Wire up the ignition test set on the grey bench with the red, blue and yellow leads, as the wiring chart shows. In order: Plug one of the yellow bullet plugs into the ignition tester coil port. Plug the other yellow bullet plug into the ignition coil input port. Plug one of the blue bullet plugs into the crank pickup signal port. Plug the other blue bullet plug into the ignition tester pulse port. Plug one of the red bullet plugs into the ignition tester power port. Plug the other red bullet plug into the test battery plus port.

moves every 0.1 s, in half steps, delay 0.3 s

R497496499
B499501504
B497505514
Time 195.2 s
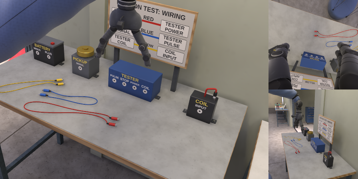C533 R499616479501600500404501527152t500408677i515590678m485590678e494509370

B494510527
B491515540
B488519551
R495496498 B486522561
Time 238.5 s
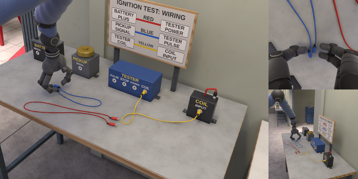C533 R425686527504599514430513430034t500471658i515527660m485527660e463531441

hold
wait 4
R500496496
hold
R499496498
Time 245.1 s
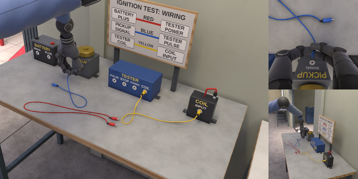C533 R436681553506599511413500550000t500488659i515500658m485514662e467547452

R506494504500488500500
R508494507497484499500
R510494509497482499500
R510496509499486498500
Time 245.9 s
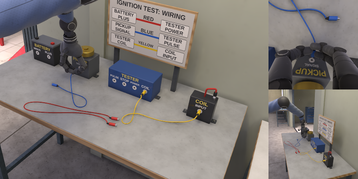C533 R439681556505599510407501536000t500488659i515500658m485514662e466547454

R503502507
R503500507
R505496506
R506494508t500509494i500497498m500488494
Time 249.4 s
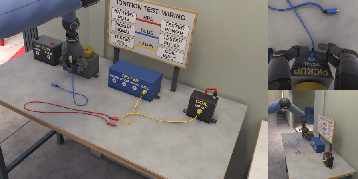C533 R440682559504600508410500544023t500477659i515522660m485522660e466549457

Rt500503501i500496501m500496501
Rt500503500i500495500m500495500
Rt500504500i500495500m500495500
Rt500504500i500495500m500495500
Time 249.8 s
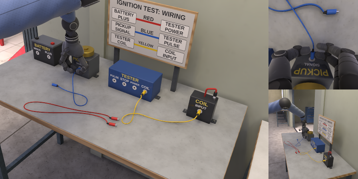C533 R439683558504600508410500544014t500480659i515517660m485517660e466549457

Rt500504500i500495500m500495500
Rt500504500i500495500m500501500
Rt500500499i500499499m500499499
Rt500502498i500499499m500497498
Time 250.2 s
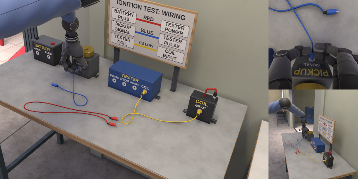C533 R439683558504600508410500544004t500485659i515511660m485512660e466549457

R500496500t500502498i500499499m500494498
R502496504
R503496507t500503499
R504496509i500498499
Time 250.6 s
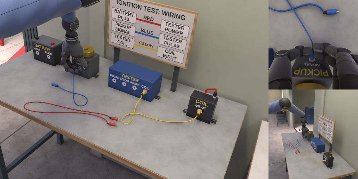C533 R439683558504600508410500544001t500486658i515509659m485512660e466549457

R506494513t500504498m500495498
R507494515i500498499
R508494518t500506497m500494498
R509492520
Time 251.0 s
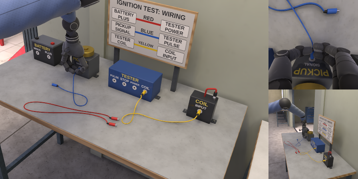C533 R440683559504600507410501544000t500486659i515507658m485511660e466550458

R509492520t500507496i500498499m500493497
hold
hold
R505488515t500508495i500498499m500491496
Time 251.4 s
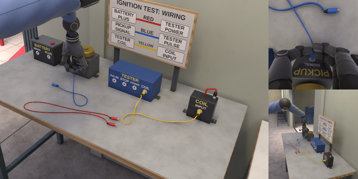C533 R440683559504600507410501544000t500486659i515506658m485511660e466551459

R502484514
R502482514t500510494i500498499m500490496
R503480516
R504482518t500511493i500497499m500489495
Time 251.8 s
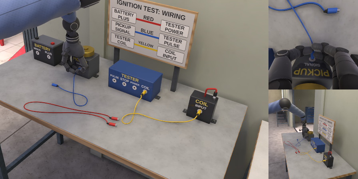C533 R440683559504600507410501544000t500486659i515504657m485511660e466551458

hold
Rt500512493m500488494
hold
Rt500513492i500498499m500487493
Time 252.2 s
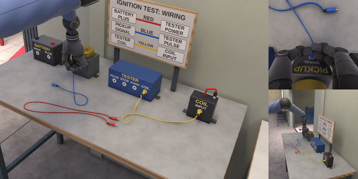C533 R440682560504600507410501544000t500487659i515501656m485511662e465550459

hold
Rt500513491i500497498m500486492
R502492510t500511493i500499500m500488494
R502494505t500507496i500500501m500492496
R502494504500500500500t500502499i500501500m500497499
R500496500t500499500m500501500
R500496500t500498500i500502500m500502500
R499496498t500496500i500503500m500504500
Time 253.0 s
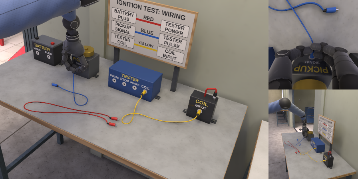C533 R440682560504600507410500544000t500487660i515501657m485511662e465550459

Rt500495500i500505500m500505500
Rt500487500i500516502m500511499
Rt500486501i500517503m500509499
Rt500494499m500506499
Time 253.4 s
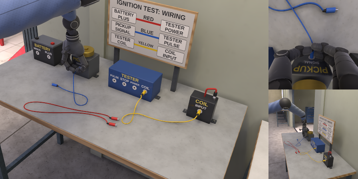C533 R440682560504600507410500544003t500484659i515504657m485514662e465549458

Rt500501499i500507501
Ri500503501
R495488489t500497500i500506501m500505500
R489474474t500496500
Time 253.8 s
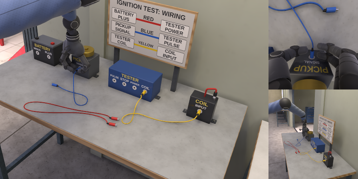C533 R440682560504600507410501544026t500473659i515520659m485523661e465549458

R478460461500492500500
R471458454500478500500i500502500
R469466455501458502500
R467482460502436505500e499470468
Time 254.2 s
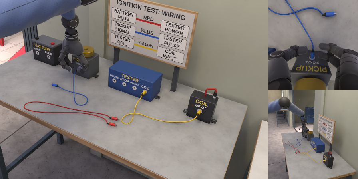C533 R438677555504600507409501542033t500472659i515526660m485527661e466546454

R467494466501422506500
R468498468501418506500
R473504473499418507500
R478514475499418507500
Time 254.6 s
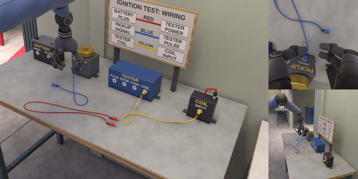C533 R432673548499600509400499508034t500471659i515527660m485528661e465539448

R481526478498418505500
R483530481498418505500e486498533
R486532484498420505500e482498543
R488532483495424504500e480500548
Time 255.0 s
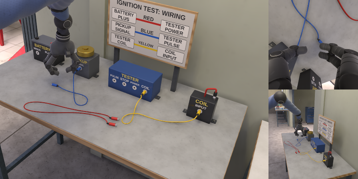C533 R426677542490599503419494442034t500471659i515527660m485528661e463535447

R487526486497436503500e482502543
R491518489499454503500e486502533
R494506492499474503500
R498500495500490500500
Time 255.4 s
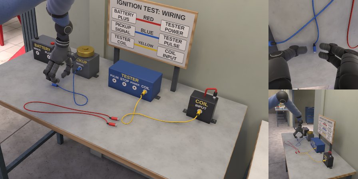C533 R423684539488599494462489408034t500471659i515527660m485528661e459533456

hold
R499496498500500500500
hold
hold
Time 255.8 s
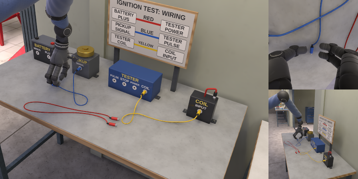C533 R422686538488599492473489404034t500471659i515527660m485528661e457532459

hold
hold
R492510501495498494500t500506500i500495500m500494500e502530530
R486522504488498488500e501550552
R487526501489498490500t500505500i500495500m500494500e496544550
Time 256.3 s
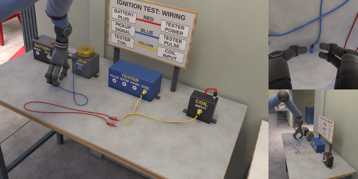C533 R422686538488599491474488404034t500471659i515527660m485528661e457533459

R495520498493500494500t500503500i500496500m500496500
R497512497
R498510496t500499499i500498499m500498499
Rt500503498i500495498m500495498
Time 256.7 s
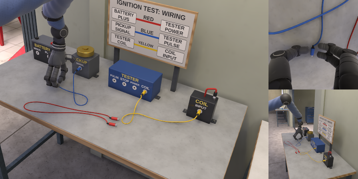C533 R421691538494599484474483405022t500477659i515521660m485521661e457540467

Rt500500499i500499499m500498499
Rt500503499i500497499m500497499
Rt500507497i500494498m500494498
Rt500502501i500498501m500498501
